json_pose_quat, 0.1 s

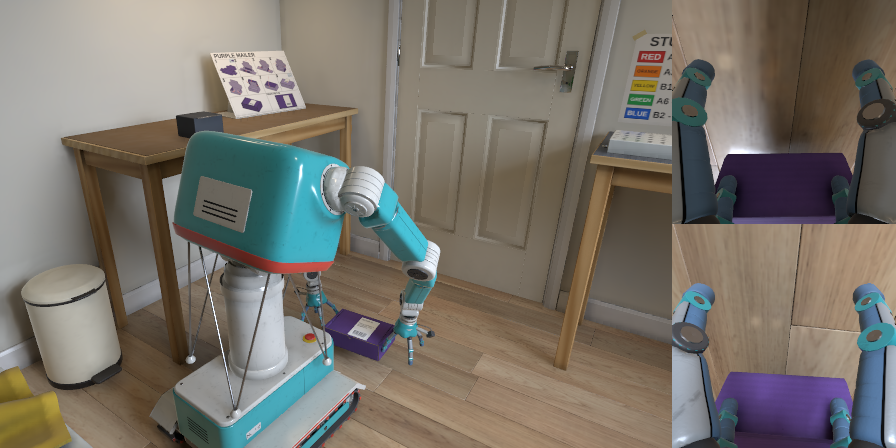R 466 -229 114, 7 14 -99, -79 61 3, 126, tips 0 -73 123, 73 0 123, 0 73 123, -73 0 123. L 424 116 108, 5 -14 -99, 62 78 -8, 126, tips 0 73 123, 73 0 123, 0 -74 122, -74 0 122. Base. Camera -731 -860 1133, 73 57 -38, 61 -79 0
{"right": {"position": [0.466, -0.229, 0.114], "rotation": [0.064, -0.439, 0.895, 0.047], "gripper": 0.126, "thumb": [0.000, -0.073, 0.123], "index": [0.073, 0.000, 0.123], "middle": [0.000, 0.073, 0.123], "ring": [-0.073, 0.000, 0.123]}, "left": {"position": [0.424, 0.116, 0.108], "rotation": [0.046, 0.327, 0.942, -0.060], "gripper": 0.126, "thumb": [0.000, 0.073, 0.123], "index": [0.073, 0.000, 0.123], "middle": [0.000, -0.074, 0.122], "ring": [-0.074, 0.000, 0.122]}, "base": [0.000, 0.000, 0.000]}

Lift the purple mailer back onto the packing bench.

{"right": {"position": [0.464, -0.215, 0.116], "rotation": [0.068, -0.441, 0.893, 0.058], "middle": [0.000, 0.082, 0.119], "ring": [-0.081, 0.000, 0.119]}, "left": {"position": [0.425, 0.103, 0.112], "rotation": [0.055, 0.329, 0.940, -0.069], "index": [0.072, 0.000, 0.122], "middle": [0.000, -0.085, 0.117], "ring": [-0.088, 0.000, 0.115]}, "base": [0.008, 0.000, -0.008]}
